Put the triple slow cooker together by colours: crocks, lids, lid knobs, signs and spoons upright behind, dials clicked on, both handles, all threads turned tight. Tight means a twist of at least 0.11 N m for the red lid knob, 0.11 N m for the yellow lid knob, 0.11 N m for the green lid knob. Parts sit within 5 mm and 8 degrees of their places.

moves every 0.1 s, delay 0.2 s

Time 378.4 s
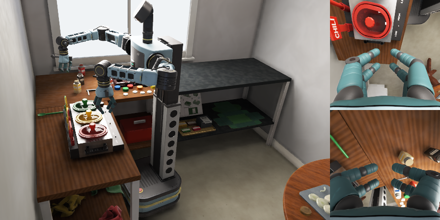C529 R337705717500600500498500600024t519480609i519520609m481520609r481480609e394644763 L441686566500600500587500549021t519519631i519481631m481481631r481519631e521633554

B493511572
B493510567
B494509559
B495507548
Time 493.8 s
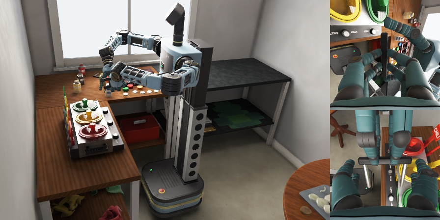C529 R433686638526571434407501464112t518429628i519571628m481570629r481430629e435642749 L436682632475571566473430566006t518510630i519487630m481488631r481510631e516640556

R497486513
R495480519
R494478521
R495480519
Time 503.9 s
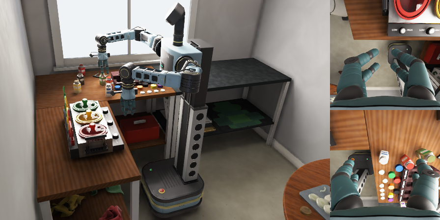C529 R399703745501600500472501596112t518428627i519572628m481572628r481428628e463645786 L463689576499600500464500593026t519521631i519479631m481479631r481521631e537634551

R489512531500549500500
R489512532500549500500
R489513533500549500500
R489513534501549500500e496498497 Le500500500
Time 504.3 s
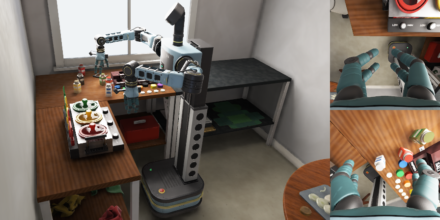C529 R394708756502600499534500594112t518428627i519572628m481572628r481428628e464646786 L466687577500600500464500593026t519521631i519479631m481479631r481521631e539634551

R488514535501549500500
R487513537501549500500
R486515539501549500500
R485515540501548501500
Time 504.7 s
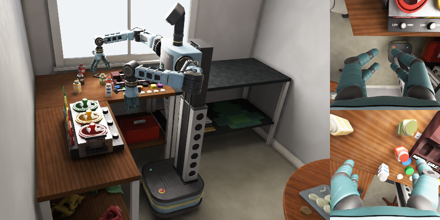C529 R390712766502600498574500567112t518428627i519572628m481572628r481428628e463646786 L467687577500600500464500593026t519521631i519479631m481479631r481521631e539634551

R486515540500543501500
R487514537500537501500
R490512531501528501500
R493509523501519500500
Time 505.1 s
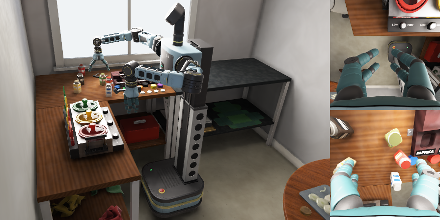C529 R384718780501600497599499515112t518428627i519572628m481572628r481428628e458647782 L466687577500600500464500593026t519521631i519479631m481479631r481521631e539634551

R496505513501511500500
hold
hold
R501499500
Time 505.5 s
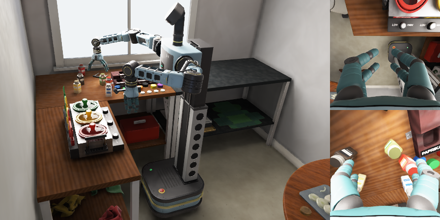C529 R381721787501600497600499493112t518428627i519572628m481572628r481428628e455648780 L466687577500600500464500593026t519521631i519479631m481479631r481521631e539634551

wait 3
L501500499
R502499499
L502500498
hold
L502500499
hold
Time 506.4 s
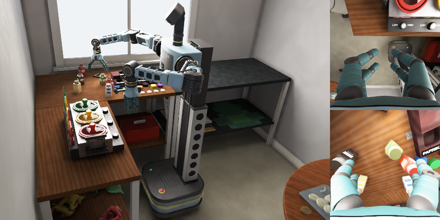C529 R381721787501600498600499492112t518428627i519572628m481572628r481428628e455648780 L466688577500600500464500593026t519521631i519479631m481479631r481521631e539634551

hold
B503499497
B512495487
B524489474
B536483461
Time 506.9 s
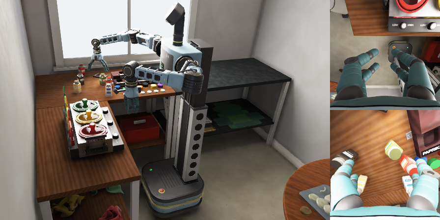C529 R381721787500600498600499492112t518428627i519572628m481572628r481428628e455648780 L466688577500600500464500593026t519521631i519479631m481479631r481521631e538634551

B544479453
R496503502 B548477448
B547477448
B543479453
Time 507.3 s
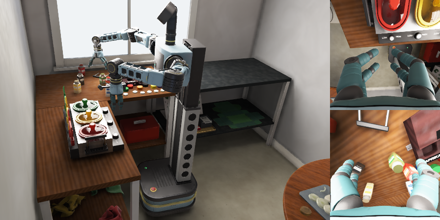C529 R377721807500600498598499480112t518428627i519572628m481572628r481428628e449648793 L436688588500600500476500597026t519521631i519479631m481479631r481521631e499634555

B535483462
B524489473
B511495487
R504496496
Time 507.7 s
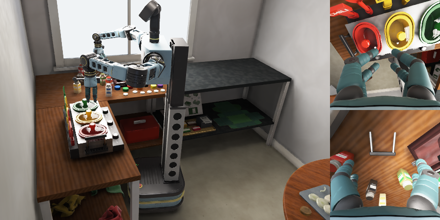C529 R376721830500600497594499467112t518428627i519572628m481572628r481428628e447648804 L406688605501600500489501599026t519521631i519479631m481479631r481521631e469634561

hold
hold
hold
hold
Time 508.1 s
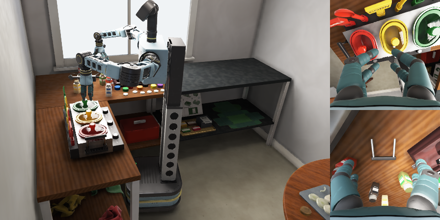C529 R377720831499600498594500466112t518428627i519572628m481572628r481428628e447648805 L405687605500600500490500599026t519521631i519479631m481479631r481521631e467634562

hold
hold
hold
hold
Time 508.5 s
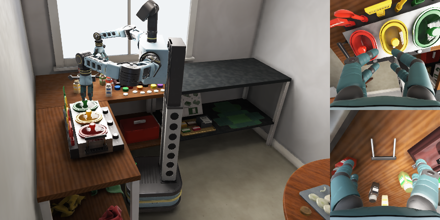C529 R376721831500600497594499466112t518428627i519572628m481572628r481428628e446648805 L404688606501600500490500599026t519521631i519479631m481479631r481521631e467634562

hold
hold
R500505499
R499512499
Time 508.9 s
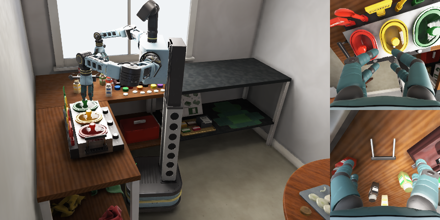C529 R377721831500600498594499466112t518428627i519572628m481572628r481428628e446648805 L404688606500600500490500599026t519521631i519479631m481479631r481521631e467634562

R498521498
R497526498500500501500
R497525498
R498519499
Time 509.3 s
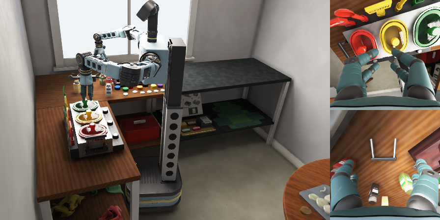C529 R376725831500600497594499466112t518428627i519572628m481572628r481428628e444650803 L404688606500600500490500599026t519521631i519479631m481479631r481521631e467634562

R500511499
hold
R501501499
hold
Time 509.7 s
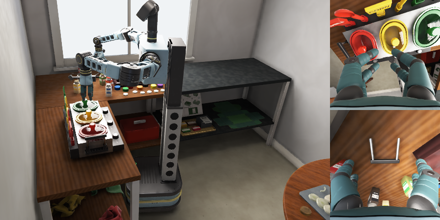C529 R375731830499600497594500466112t518428627i519572628m481572628r481428628e442652802 L404688606500600500490500599026t519521631i519479631m481479631r481521631e467634562

hold
R501499499
R501502499t500502501i500495502m500495502r500504502
R501508498t500509504i500484506m500483506r500515506
R501517498t500503501i500493503m500493503r500506502
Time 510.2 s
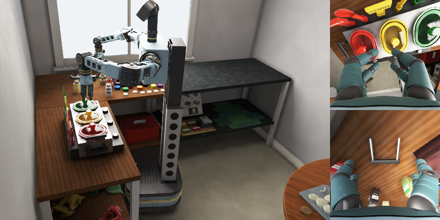C529 R375732830499600497594500466112t518428627i519572628m481572628r481428628e442652802 L404688606500600500490500599026t519521631i519479631m481479631r481521631e467634562

R501527498t500511504i500481505m500481505r500518505
R501533498t500497499i500507497m500507497r500494498
R501536498500501501500i500508497m500508497
R501533498
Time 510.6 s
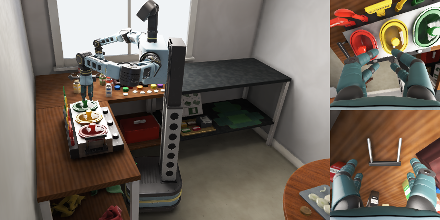C529 R375739830499600497594500466105t518436631i519558633m481558633r481441632e439655800 L404688606500600500490500599026t519521631i519479631m481479631r481521631e467634562

R501528498
R501522498
R501517498501500500500
R501512499
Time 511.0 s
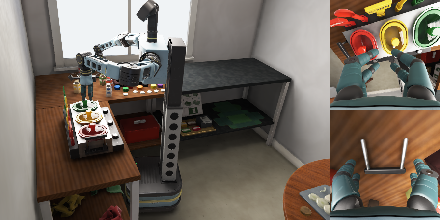C529 R375749830499600497594500465112t518431629i519569629m481569629r481431630e436660797 L404688606500600500490500599026t519521631i519479631m481479631r481521631e467634562

hold
hold
hold
hold
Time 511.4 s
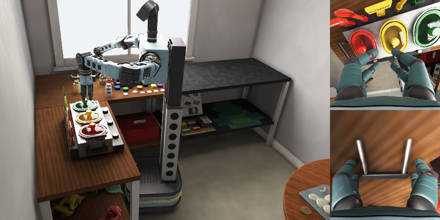C529 R375753829499600498594500465112t518430629i519569629m481569629r481431629e434664794 L404688606500600500490500599026t519521631i519479631m481479631r481521631e467634562

Rt500505502i500495502m500495502r500507502
Rt500511502i500489502m500489502r500511502
hold
Rt500504502i500493502m500494502r500506502
Rt500509503i500483504m500482505r500519504
Rt500518504i500470504m500467505r500534505
